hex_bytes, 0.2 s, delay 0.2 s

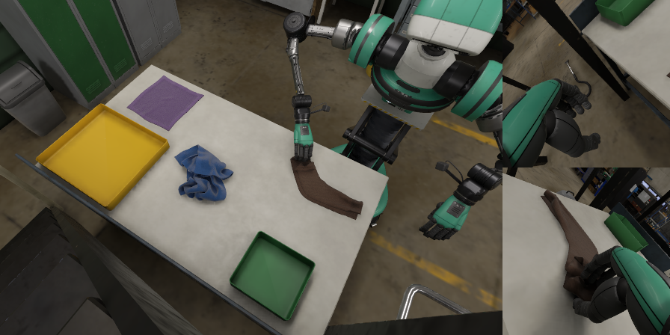R 239 1015 655, 2 97 -25, 8 -25 -96, 34, tips 15 22 124, 21 71 125, 4 72 125, -13 72 121, -27 74 109. L 589 894 312, 0 100 2, 62 -2 78, 41, tips 15 -19 124, 21 -75 125, 4 -74 125, -13 -75 122, -28 -77 109. Base. Camera 1044, 1 86 50, 100 -1 0

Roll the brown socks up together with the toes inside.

80C803819800800800A3780080080080080080080080080080080080080080080080080080080080080094A800800800800800800800800800800800800800800800800800800
